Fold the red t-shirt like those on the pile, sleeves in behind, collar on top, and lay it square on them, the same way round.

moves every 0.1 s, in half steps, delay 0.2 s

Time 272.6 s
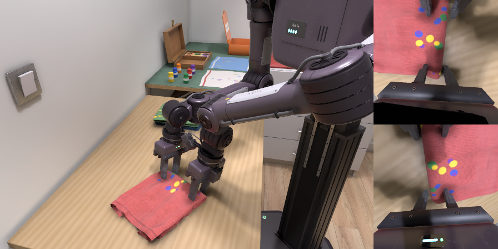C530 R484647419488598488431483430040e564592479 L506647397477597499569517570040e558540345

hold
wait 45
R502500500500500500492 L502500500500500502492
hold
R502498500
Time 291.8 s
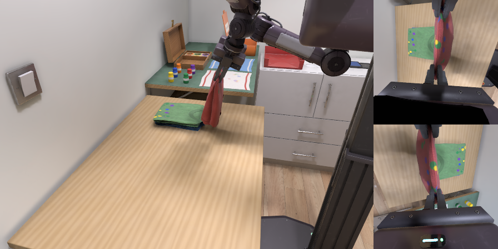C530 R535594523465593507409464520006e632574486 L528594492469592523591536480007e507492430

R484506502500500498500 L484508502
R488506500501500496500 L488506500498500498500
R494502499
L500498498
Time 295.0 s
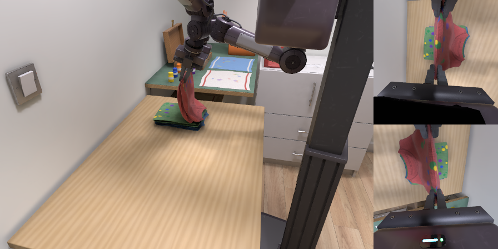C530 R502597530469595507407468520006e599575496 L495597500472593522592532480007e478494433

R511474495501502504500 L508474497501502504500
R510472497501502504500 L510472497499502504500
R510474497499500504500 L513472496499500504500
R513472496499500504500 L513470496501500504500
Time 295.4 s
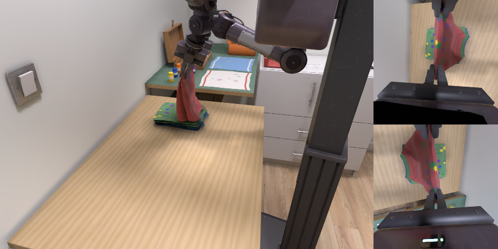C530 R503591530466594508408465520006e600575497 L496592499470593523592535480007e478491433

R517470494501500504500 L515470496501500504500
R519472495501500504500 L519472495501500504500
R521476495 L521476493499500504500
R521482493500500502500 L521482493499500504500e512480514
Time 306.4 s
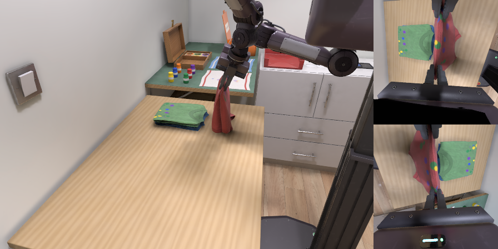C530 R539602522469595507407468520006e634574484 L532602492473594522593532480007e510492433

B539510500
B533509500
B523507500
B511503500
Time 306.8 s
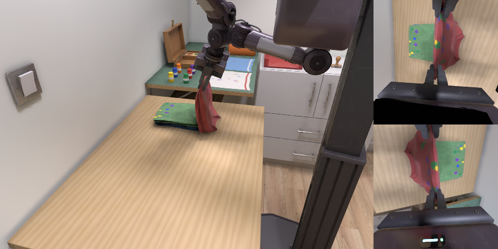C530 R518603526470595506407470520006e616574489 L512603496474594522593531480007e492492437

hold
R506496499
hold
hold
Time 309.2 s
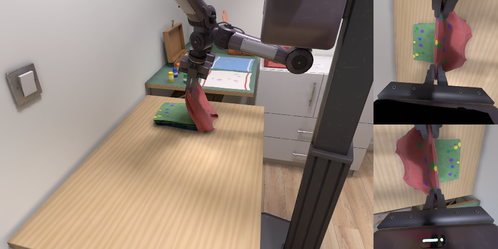C530 R508607529475597506405474520006e604575494 L501606498479596521594525479007e483494435

R479516503499500494500 L479516503499500494500
R479516503499500494500 L479516503499500494500
R479516503499500494500 L479518503499500492500
R479518503499500492500 L479518503499500492500
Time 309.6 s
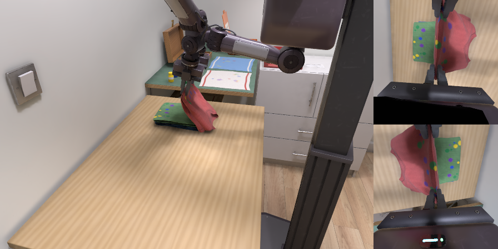C530 R503611530481598504404480521006e597575497 L496611500484597519596520479007e482497434

R477518503499500492500e477498509 L478518501499502492500e494530487
R477518503497500492500e458494512 L478520501497502492500e494532487
R475520503497500492500 L478520501497500492500e499522494
R475520503499502492500 L475520503499500492500e502520502
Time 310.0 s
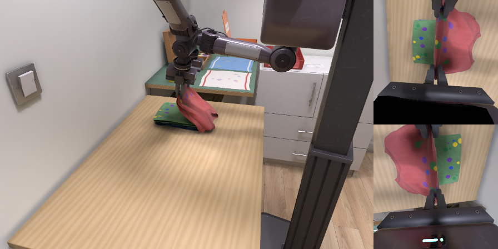C530 R498616531487599503403486521006e591574499 L491615501490598518597514479007e481501431

R477520503499502492500 L475520503499500492500e502518500
R479518505497500492500 L479520503499500492500e505516507
R477518505499500492500 L477518505499500492500e507516509
R477520503499500492500 L477520503497500492500
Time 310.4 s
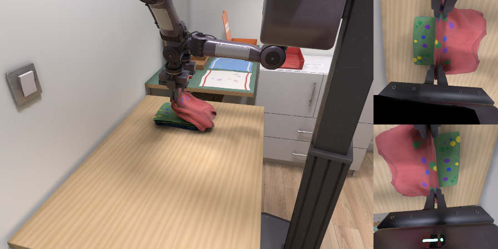C530 R492620532494600501403494521006e582573502 L485620502497599517597507479007e481506431

R477518503499500492500 L477520503497500492500
R479518503499500492500 L479518503499500492500
R479518503499500494500 L480518501499500492500
R481516503499500494500 L480516501499500492500
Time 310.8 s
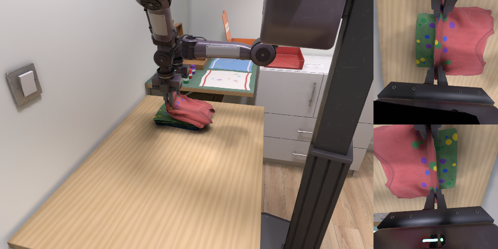C530 R486625534500600500402500521006e573570504 L480625503503599515598500478007e482510433

R482514502499500494500 L482516502499500494500e515534510
R484514502499500494500 L484514502499500494500e516534512
R483514504499500494500 L484514502499500494500
R485512504499500494500 L484514502499500496500
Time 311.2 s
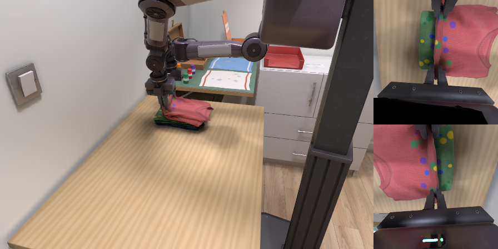C530 R482629534506600499402506521006e565566506 L475629504509599514597494479007e485515435

R486512502499500496500 L486512500499500496500
R488510500499500496500 L490512501499500494500
R490508501499500496500 L488510500e531534524
R490508501501500496500 L490510499499500496500e535532525
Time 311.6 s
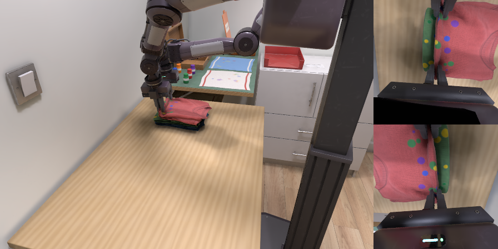C530 R478632535510599498403510521006e558561508 L472632505513598513597490478007e488520438

R492508501501500496500 L492508497e533526525
L496500497500500498500
R500500498
L503498496
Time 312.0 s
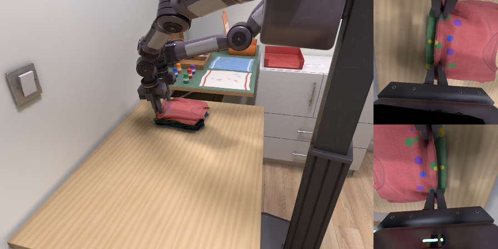C530 R476635536514599497403514521006e552556509 L469635506516598512597486479007e494525443

hold
hold
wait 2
L503498494
hold
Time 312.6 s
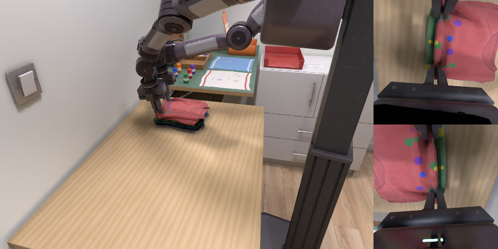C530 R475635536514599497403514521006e551556509 L469635506517598512597486479007e495526443

hold
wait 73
R500500500 L501500496
R498502500 L499502496
R496504501 L496502497
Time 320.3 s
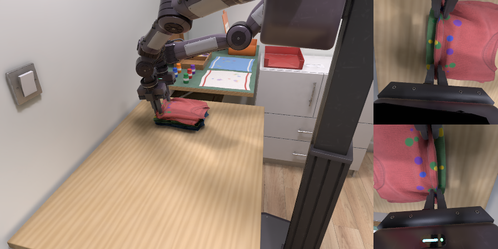C530 R475635536514599497403514521006e551556509 L469635506517598512597486479007e495526443

R496506501 L495504495
R494504501 L497504495
R496504501 L497504495
R498504502 L497504495
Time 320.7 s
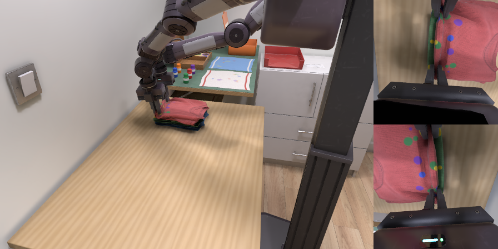C530 R474635536514599497403514521007e549554510 L468636506517598512597486479007e497528445

R500504500 L499502496
hold
hold
hold
hold
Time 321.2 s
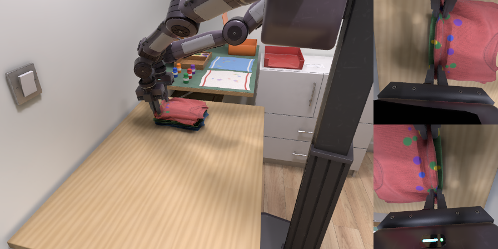C530 R474636537514599497403514521007e547552510 L467636506517598512597485479007e499529446

R502498498500500500500 L503498496500500500500
hold
hold
hold
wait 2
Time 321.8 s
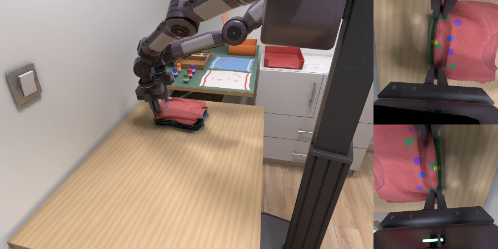C530 R473635536515599497403515521007e547552511 L467636506518598512597485479007e499529446

R502498498500500500500 L503496496
hold
hold
hold
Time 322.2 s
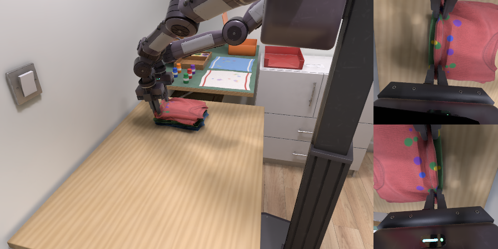C530 R473635536515599497403515521006e547552511 L467635507518598512597485479007e499529446

L505498495
R504498499500500500520 L505498495500500500519
hold
hold
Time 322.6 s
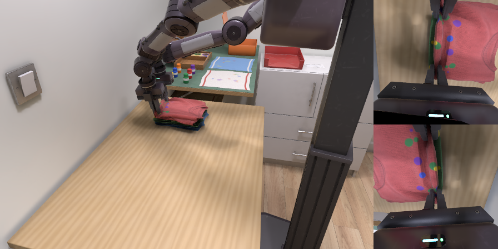C530 R473635536515599496403516521006e547552511 L467635507518598512597485479007e499528446

hold
hold
hold
hold
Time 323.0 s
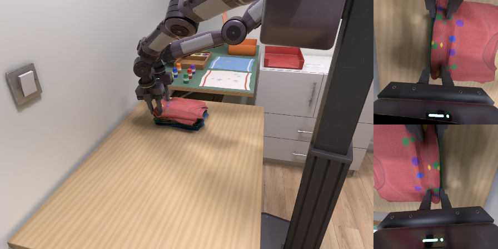C530 R473635536515599496403516521021e547551511 L467635507518598512597485479026e499529446

hold
hold
hold
hold
hold
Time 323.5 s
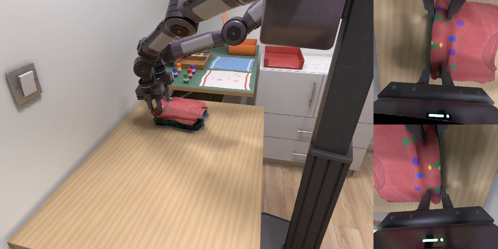C530 R473635536515599496403516521026e547552510 L467635507518598512597485479026e499529446

hold
R504500499502500502500 L503498492502500502500
R504502501501500504503 L501500490501498504503
R504498501501500504500 L501496490
R502494498 L503492492500500502504
R502492498500500502500 L503490494
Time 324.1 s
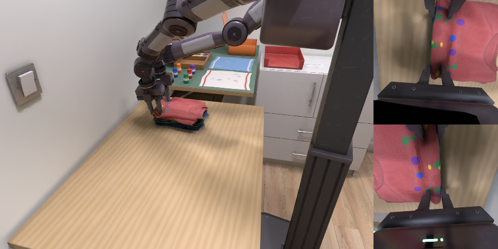C530 R473636537514599497403514521026e548553510 L467636506516598513597487479026e498528445

R504490499500500502500 L503488494502500500505
R504490499502500502500 L505488495
R502488498502500502504 L503488492500500502507
R504488499 L505486493
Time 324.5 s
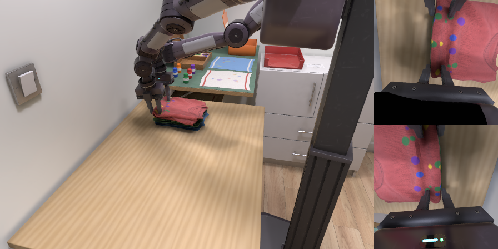C530 R473635537512599497403512521029e549554510 L466635506516598513597487479026e495526443

R504488499500500502500 L503486494500498502500
R502486498 L505486495502498502500
R504484499502500502500 L505486495502500502500
R504484499502500502500 L503484494
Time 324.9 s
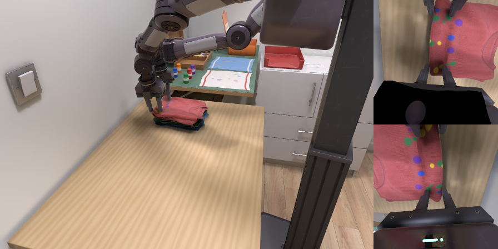C530 R473633537511599498403511521033e551556509 L466632506514598513597489480033e492524441

R506484499501500504500 L505482495500500502500
R506480501 L505480495501500504500
R508480499500500502500 L509480493501500504500
R510480499501500504500 L509480491499500504500
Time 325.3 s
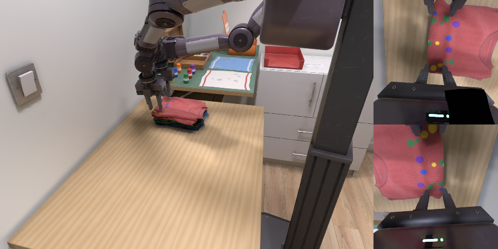C530 R473630537508600498403508521033e554558509 L466629505513598514597490480033e489521438

R512482500 L509480491499500504500
R512482502501500504500 L511482491499500504500
R514480502501500506497 L514482490499500504497
R525482506501500506500 L518480484499500506500
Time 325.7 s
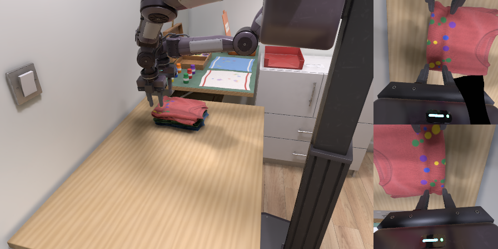C530 R475626537506600499402506521033e558561508 L468625504509599514598494480033e485517434

R533480511501500506500 L524480475497500508500
R539480513501500506500 L530480470497502508500
R542482514501500506495 L535482466497500508495
R546486516501500506500 L535484464497500508500
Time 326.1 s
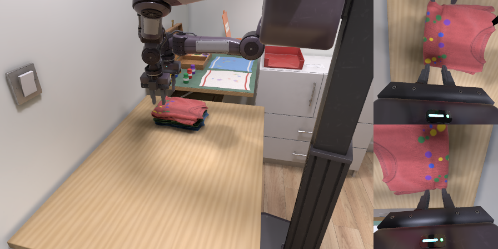C530 R480622539501600500402501521030e565566508 L471621501505599513598498480030e481513429

R546488514501500504500 L533488464497500506500
R542492514501500504500 L533492468497500506500
R539496513501500504496 L530496472497500506496
R537498511 L530498474e497494494
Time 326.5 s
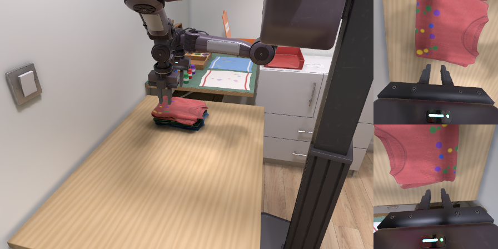C530 R489618542496600501402496521025e575570506 L479618494499599511598503479025e478510422

R535500509500500502500 L528500474498500502500
R533500509 L526500475
R533500507500500502496 L528500476498500502496
R533500507 L527500478
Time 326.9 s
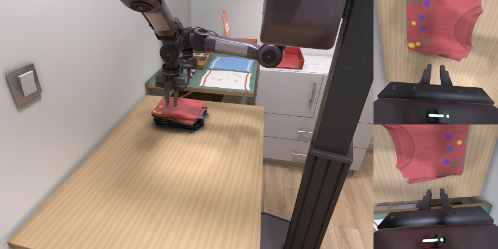C530 R497618545494600502402494521021e582572504 L485618488496600509598506479021e476509419

R531502506502500502500 L525502479500500502500
R529502508 L523502481500500502500
R527502506500500500497 L523502481498500502497
R526502504 L521502483
